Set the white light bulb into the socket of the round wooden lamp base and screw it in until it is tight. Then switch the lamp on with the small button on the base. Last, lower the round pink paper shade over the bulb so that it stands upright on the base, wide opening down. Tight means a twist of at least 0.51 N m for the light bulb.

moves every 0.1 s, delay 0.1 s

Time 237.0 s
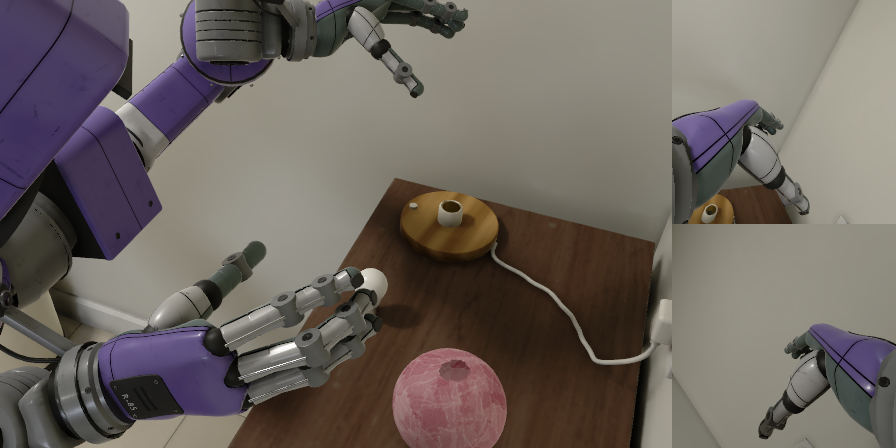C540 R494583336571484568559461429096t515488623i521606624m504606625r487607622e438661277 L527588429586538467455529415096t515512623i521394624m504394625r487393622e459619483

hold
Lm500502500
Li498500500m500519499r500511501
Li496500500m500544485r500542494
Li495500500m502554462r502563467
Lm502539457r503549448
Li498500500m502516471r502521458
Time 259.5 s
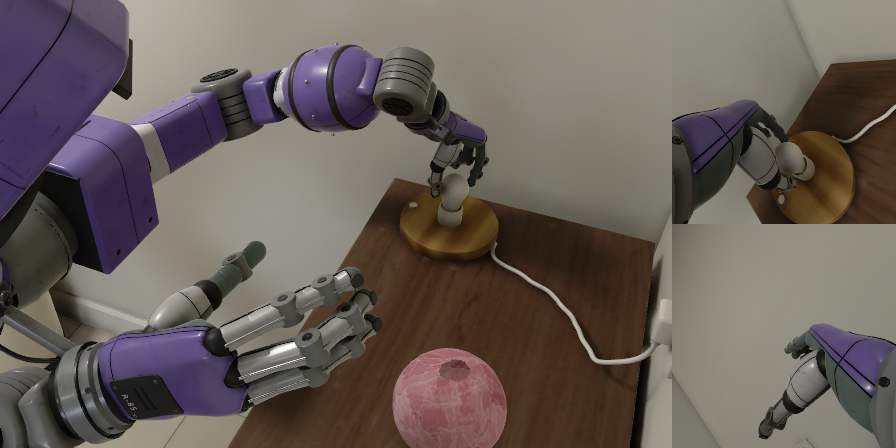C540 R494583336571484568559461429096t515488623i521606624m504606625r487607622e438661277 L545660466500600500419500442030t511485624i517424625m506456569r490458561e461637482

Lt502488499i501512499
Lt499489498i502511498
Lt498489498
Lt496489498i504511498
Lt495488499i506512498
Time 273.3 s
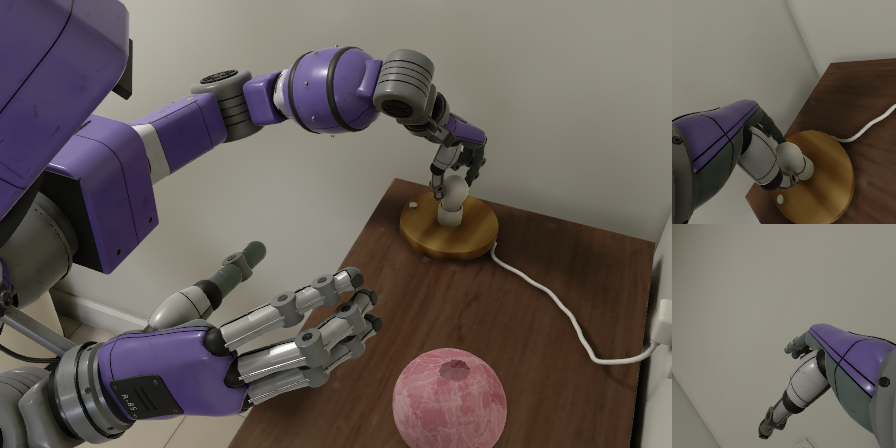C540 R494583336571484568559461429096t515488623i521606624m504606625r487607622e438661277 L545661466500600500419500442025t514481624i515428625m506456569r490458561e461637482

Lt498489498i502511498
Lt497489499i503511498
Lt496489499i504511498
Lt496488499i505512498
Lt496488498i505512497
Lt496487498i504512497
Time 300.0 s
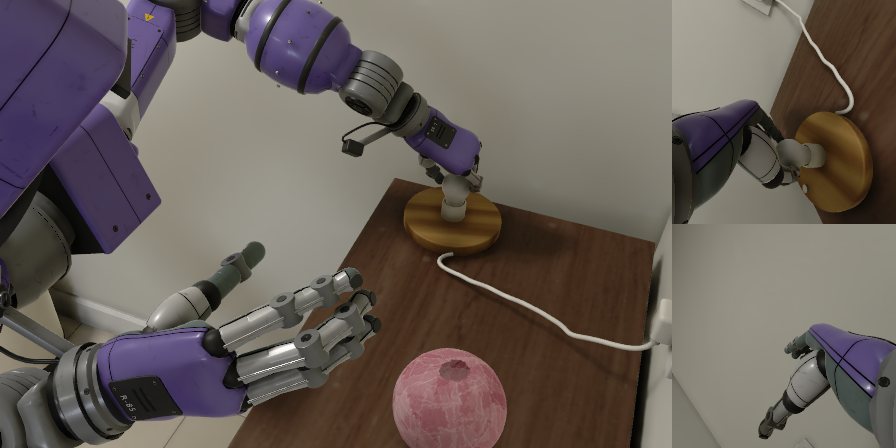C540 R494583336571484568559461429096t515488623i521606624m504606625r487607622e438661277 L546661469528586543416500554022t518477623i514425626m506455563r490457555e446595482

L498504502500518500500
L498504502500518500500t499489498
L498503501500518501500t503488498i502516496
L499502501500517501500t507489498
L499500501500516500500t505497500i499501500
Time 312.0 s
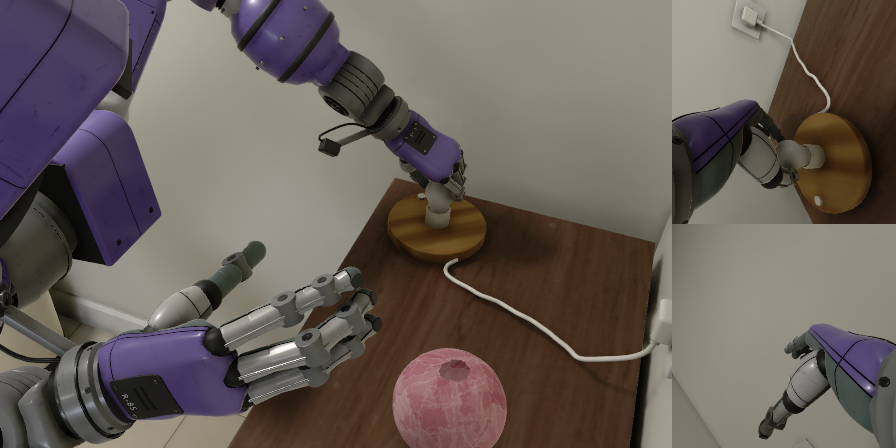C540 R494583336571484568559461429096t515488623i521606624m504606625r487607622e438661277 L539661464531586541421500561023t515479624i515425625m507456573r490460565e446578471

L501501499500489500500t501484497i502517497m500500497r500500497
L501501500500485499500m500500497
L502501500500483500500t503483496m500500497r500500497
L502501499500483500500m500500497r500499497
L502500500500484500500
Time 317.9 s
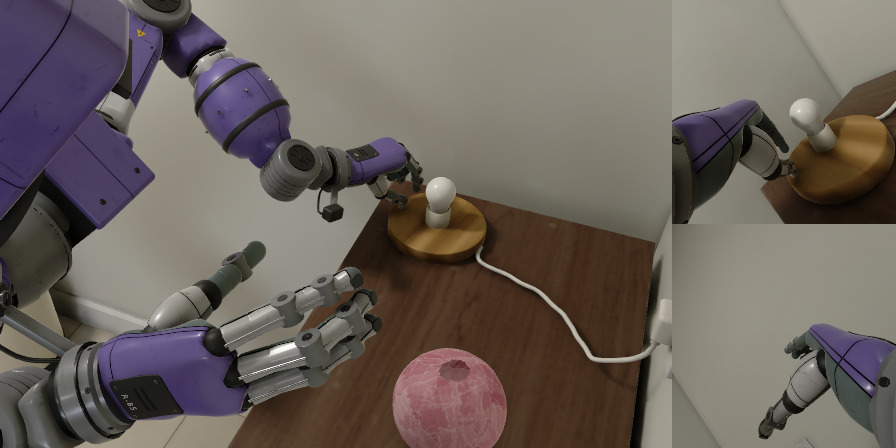C540 R494583336571484568559461429096t515488623i521606624m504606625r487607622e438661277 L529671474549582529429557459005t515467625i516439625m506456575r490460566e436605488

L500506500
L500506500
L500507500t501503500
L500508500t500505500
L500508500t500508501
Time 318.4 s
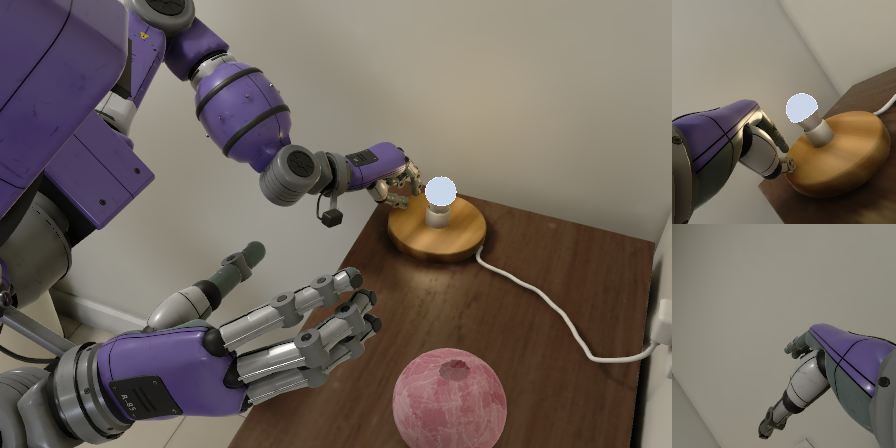C540 R494583336571484568559461429096t515488623i521606624m504606625r487607622e438661277 L529673474550582529429557459000t516462623i516439625m506456575r490460566e437606488

L500500500500500500500t499511502
Lt499513503
Lt499514504
L500502500t498512503
Lt498513503
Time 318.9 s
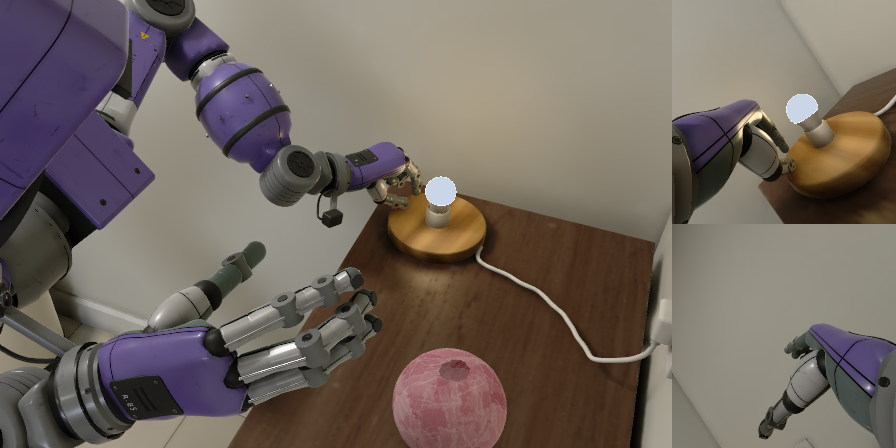C540 R494583336571484568559461429096t515488623i521606624m504606625r487607622e438661277 L529672474550582529429558459002t516464623i516439625m506456575r490460566e437606488

hold
L500503500t497514503
L500490499
L500473497t497514503
L502463488500504501500
L506462478500508501500t500497499
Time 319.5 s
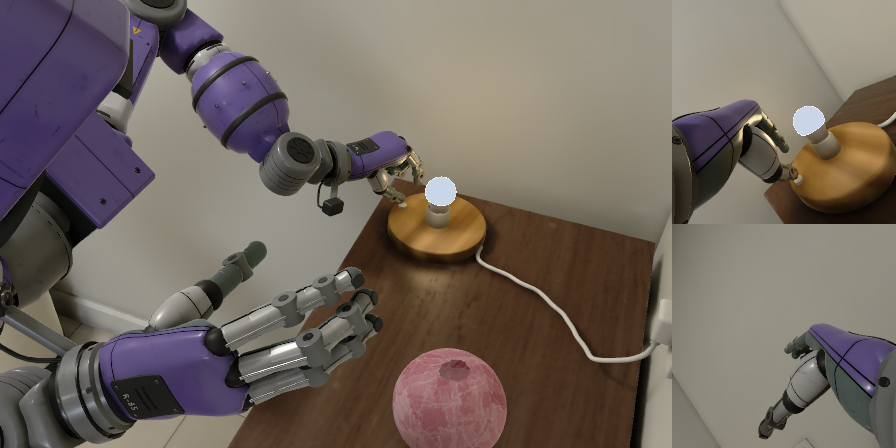C540 R494583336571484568559461429096t515488623i521606624m504606625r487607622e438661277 L529665473550582528429557459015t514477626i516439625m506456575r490460566e434604488

L510471470500513501500t501491498
L512480465500516502500t501491498
L513486462500518502500
L514488462500518502500
L514488462500518501500
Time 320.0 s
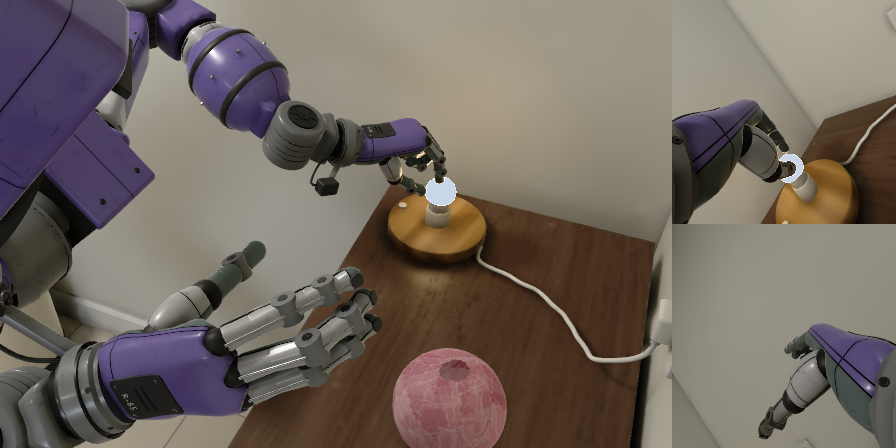C540 R494583336571484568559461429096t515488623i521606624m504606625r487607622e438661277 L535653456553584516419555479006t515469624i516439625m506456575r490460566e433600487

L514488462500519501500
L514488462500519502500
L514489462500518502500
L511490460500518501500
L506492459500518501500
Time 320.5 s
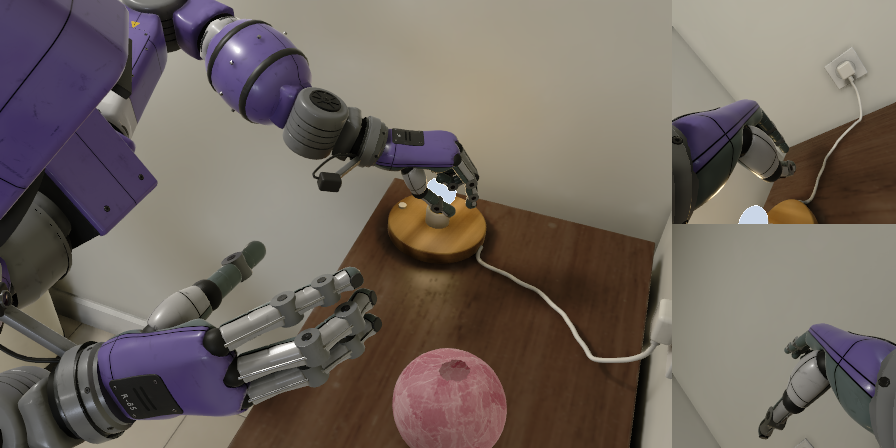C540 R494583336572484568559461429096t515488623i521606624m504606625r487607622e438661277 L542647435552585499415552507006t515469624i516439625m506456575r490460566e440601486

L497495456499518502500
L489500454499517502500
L489502465500512501500
L494501485500505500500
L499500497
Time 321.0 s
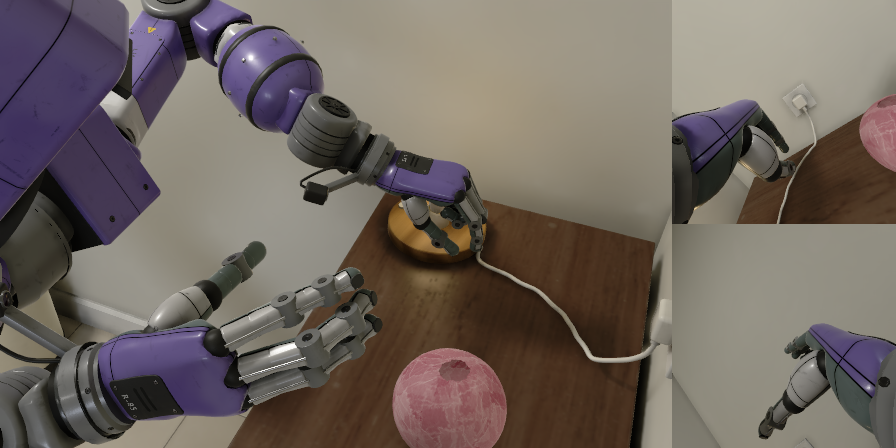C540 R494583336571484568559461429096t515488623i521606624m504606625r487607622e438661277 L540646415548587486418550529006t515469624i516439625m506456575r490460566e447603485

hold
hold
Lt500503501i499493501m500500502
Lt500521503i499473500m499494516r500500508
Lt499544497i500451492m497466537r498486534
Lt500556485i502447485m497431534r496444547
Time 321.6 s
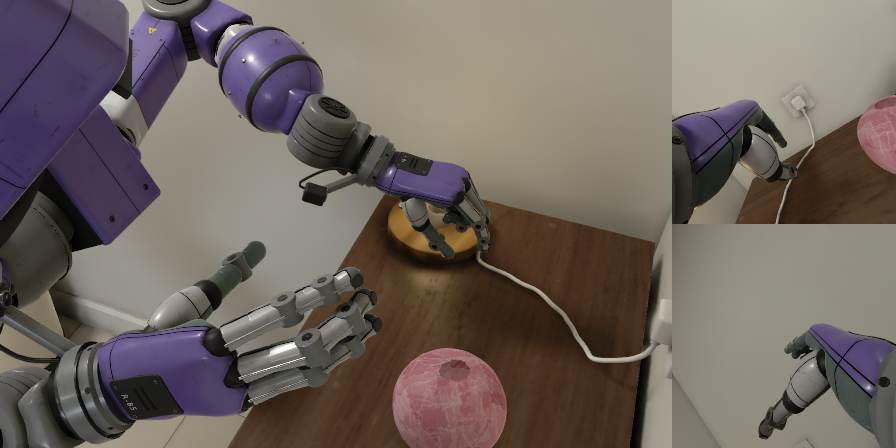C540 R494583336571484568559461429096t515488623i521606624m504606625r487607622e438661277 L540646415548587485419550529030t515482627i514420626m506453587r490460573e447604485

Lt499543482i506462483m499426513r496416527
Lt499525484m501453496r500433503
Lt501510492i504492494m501482495
Lt501504496m500492496r501487493
hold
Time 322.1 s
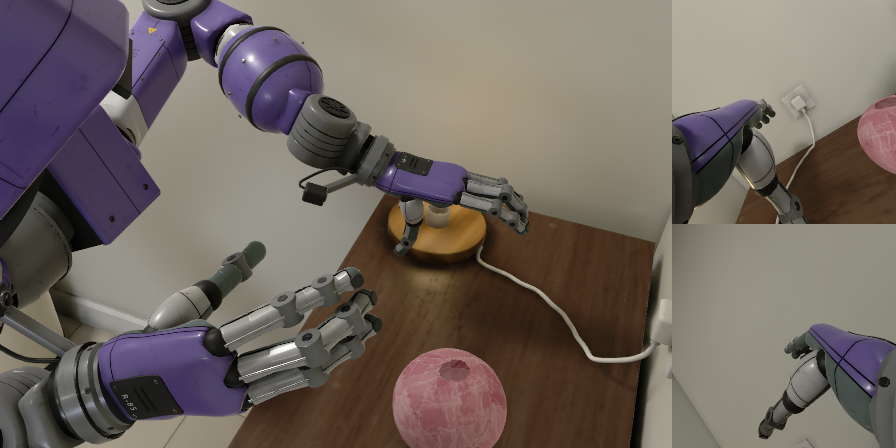C540 R494583336571484568559461429096t515488623i521606624m504606625r487607622e438661277 L540646415548587485419550529096t515536607i521372608m504374610r487376608e447603485

L497499492500504501500m500497498r500495497
L492497480500509501500
L488496469500512501500
L486495461500515501500
L485498459500515502500e517501494
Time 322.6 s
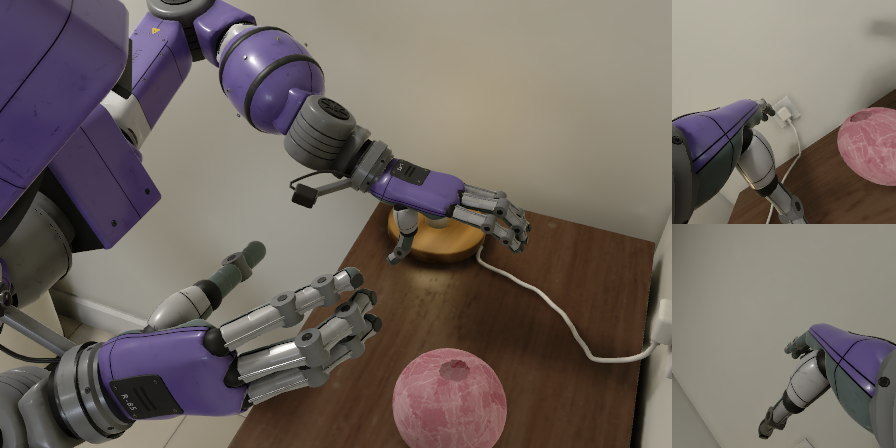C540 R494583336571484568559461429096t515488623i521606624m504606625r487607622e438661277 L536645405544587479422549540096t515536606i521371607m504370608r487369604e449603484

L485501458500515502500e521506493
L485505460500513501500e523511493
L487507464499510501500e522507491
L489508470499508501500e519500489
L491507474499507501500
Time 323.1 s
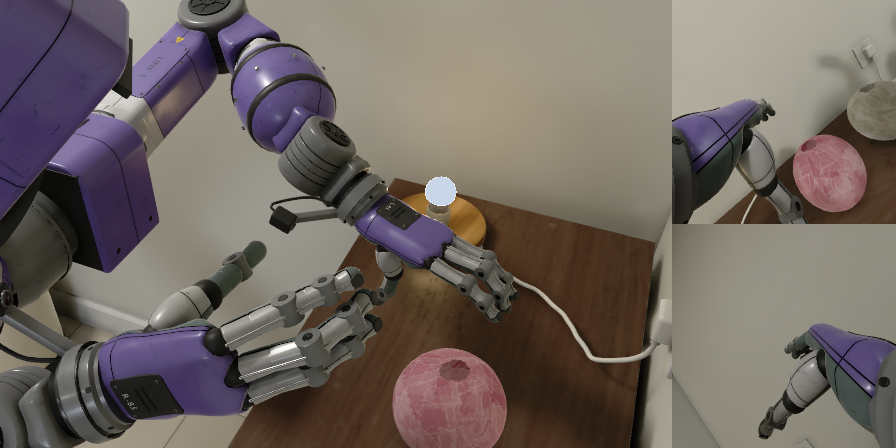C540 R494583336572484568559461429096t515488623i521606624m504606625r487607622e438661277 L528646384536588470432547556096t515536606i521371607m504370608r487369604e460606480

L494504482499505500500
hold
hold
hold
L503513498
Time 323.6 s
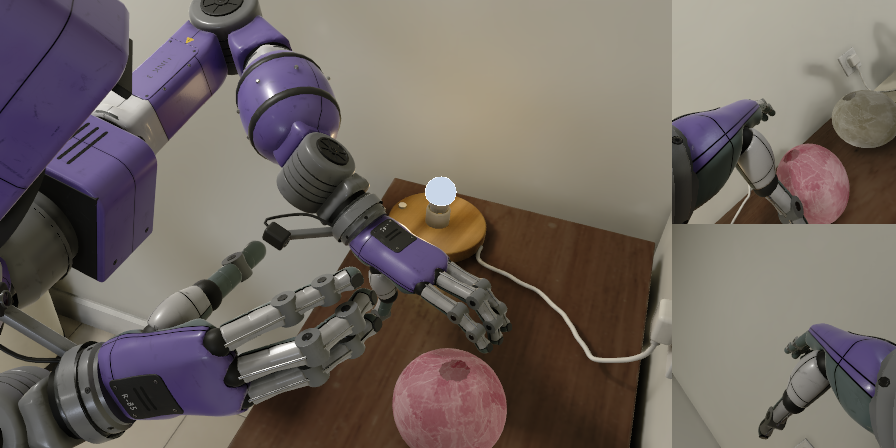C540 R494583336571484568559461429096t515488623i521606624m504606625r487607622e438661277 L526648378534588468435547560096t515537606i521371607m504370608r487369604e465604477

L506526495
L508533493
L508531493
L507529493500501500500
L506524494t500497503i500502503m500502503r500503503
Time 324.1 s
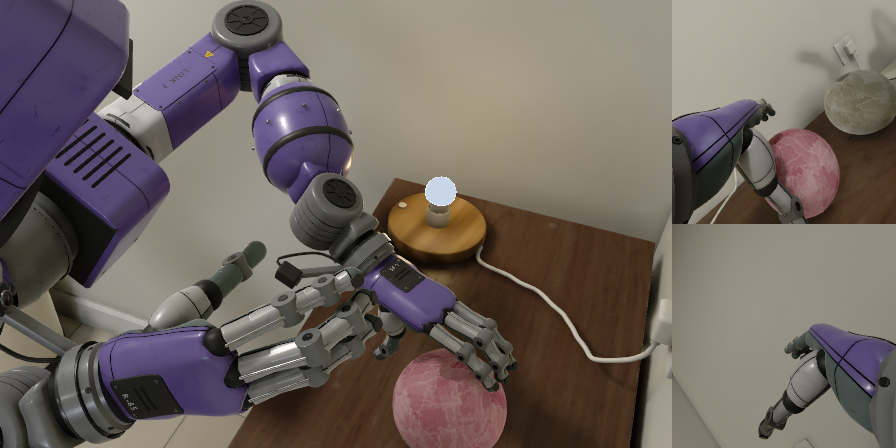C540 R494583336572485568559461429096t515488623i521606624m504606625r487607622e438661277 L529661375534588468435547560096t515537606i521371607m504370608r487369604e471609474

L505518495t500498501i500501500m500500501r500504504
L504514496t500496503i500503501m500501500
L502507498t500497503i500503503m500503503
Lt500499501i500501502m500502501
L500500500t500497502i500503502m500502501
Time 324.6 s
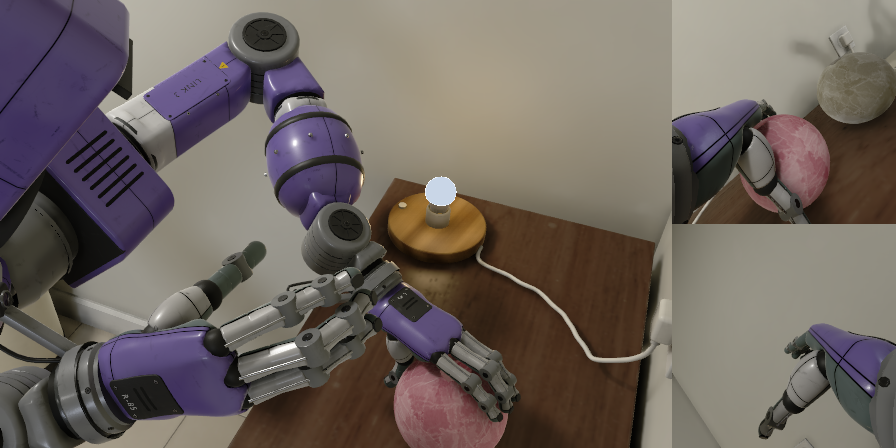C540 R494583336571484568559461429096t515488623i521606624m504606625r487607622e438661277 L531669373534588468436547561096t515532610i521374610m504372611r487373608e476612471

Lt500498503i500504503m500504504r500503502
Lt500497503i500504504m500504504r500506504
Lt500497502i500503503m500505504r500505504
Lt500497501i500505504m500506504r500505504
Lt500498501i500506504m500505504r500504503
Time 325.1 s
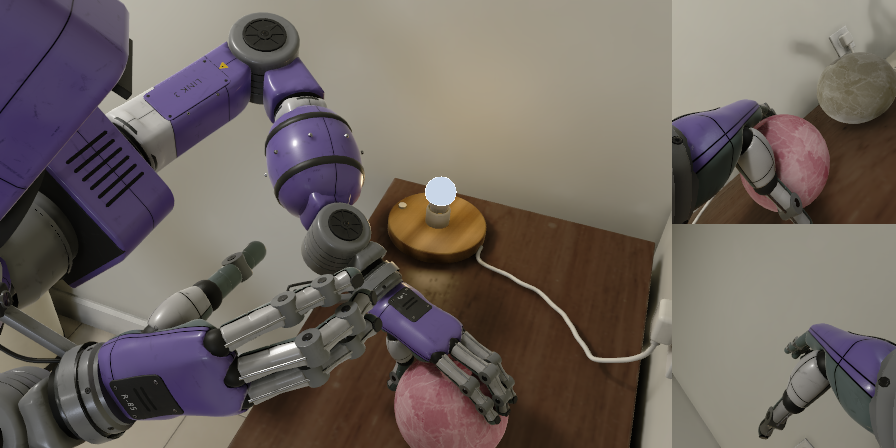C540 R494583336571484568559461429096t515488623i521606624m504606625r487607622e438661277 L531669373534588468436547560096t515529613i521379615m504378615r487379612e476612471

Lt500499501i500506504m500505503r500505504
Lt500499501i500501500m500501500r500505503
Lt500502498i500503501m500501500r500506503
Lt500499500i500504501m500501500r500504502
Lt500495503i500507504m500504502r500501500
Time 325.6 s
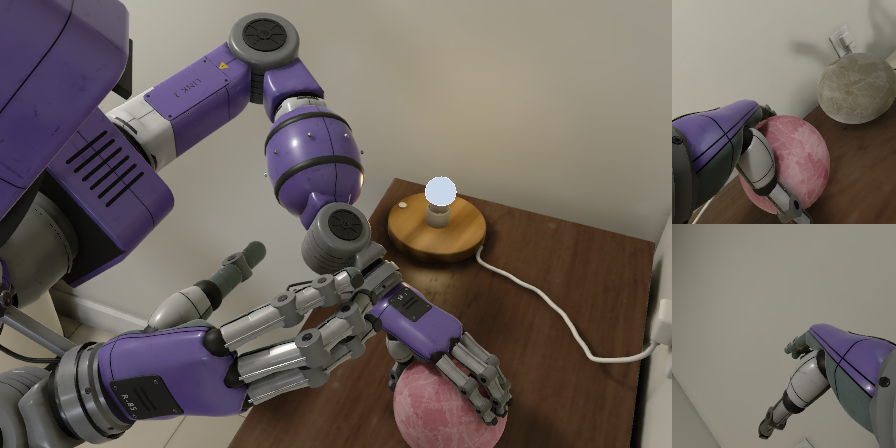C540 R494583336571484568559461429096t515488623i521606624m504606625r487607622e438661277 L531669373534588468436547560096t515529613i521383617m504382618r487386617e476612471

Li500505503
Lt500496502i499505503m500503502r500501500
Lt500496501i499507503m500504502r500499500
Lt500497501i499508503m500505502
Lt500497501i500508503m500505502
L500500500r500501500
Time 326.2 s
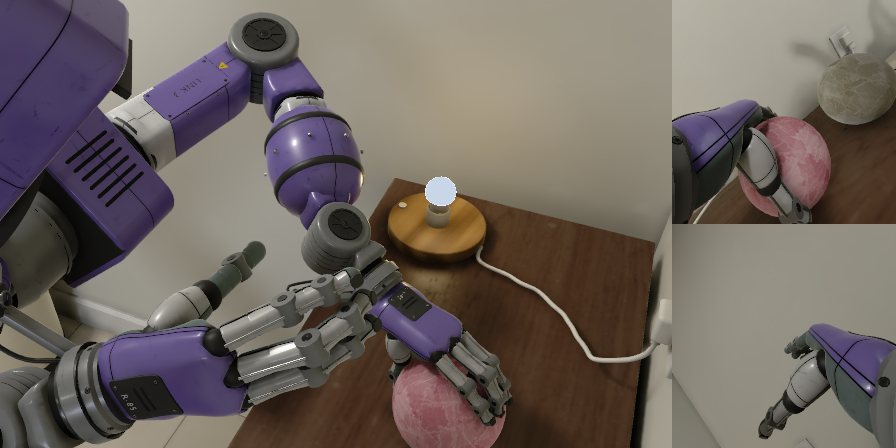C540 R494583336571484568559461429096t515488623i521606624m504606625r487607622e438661277 L531668373534588467436547560096t515521617i521387620m504386621r487386617e476612471

L500490501501499500500
L501478503501498500500
L502468514501495500500
L503465528501492500500
L504466539500490500500e468516527
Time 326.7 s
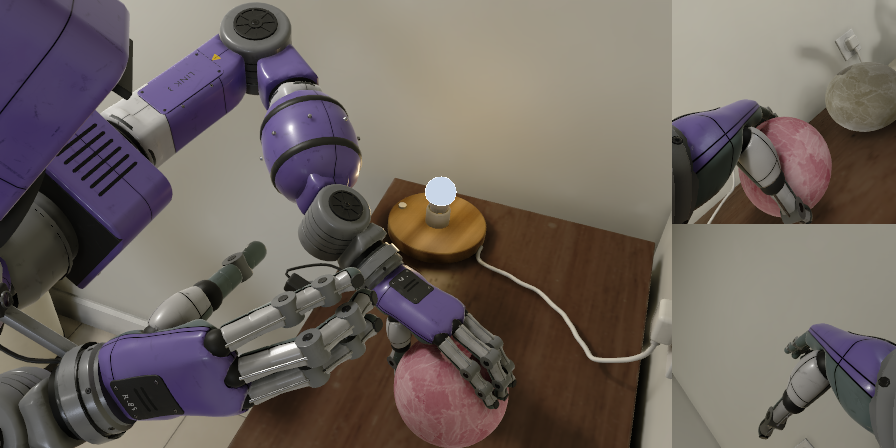C540 R494583336571484568559461429096t515488623i521606624m504606625r487607622e438661277 L532661376535588470434547559096t516521618i521388620m504387621r487387617e473608472

L504468542500489500500e470550529
L503470542500489500500
L502472543500489501500
L503476546501488501500
L503482550501485500500t498499500m501503501r500499500
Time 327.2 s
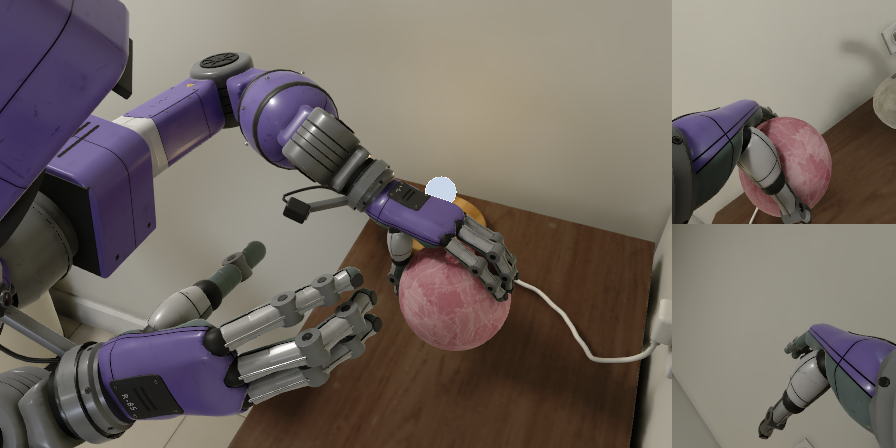C540 R494583336571485568559461429096t515488623i521606624m504606625r487607622e438661277 L534644397540588476424547545096t516521618i521388620m504387621r487387617e460634483

L504489552501483500500
L505495552501481500500
L505498552501481500500
L504499552501480500500
L504499553501480500500
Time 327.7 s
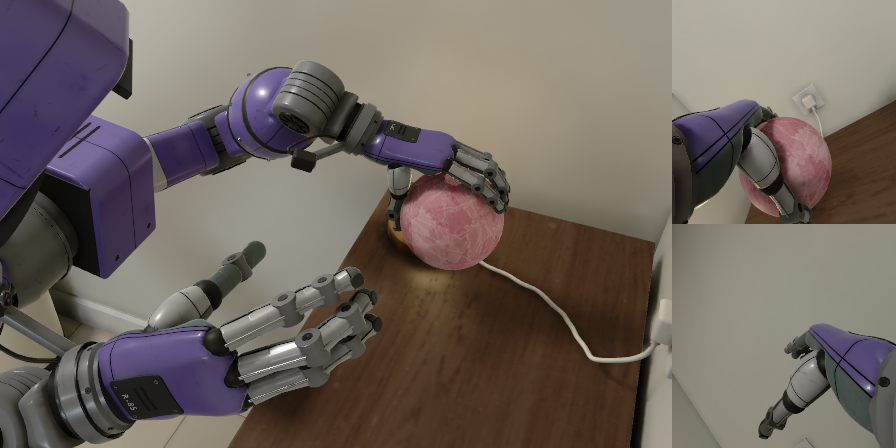C540 R494583336571484568559461429096t515488623i521606624m504606625r487607622e438661277 L536638423546588489414547522096t515521618i522388620m505387622r487386617e455653481

L505499553501480500500
L505499550501481500500
L504499546500483500500
L504500541500487500500
L503501536501491500500
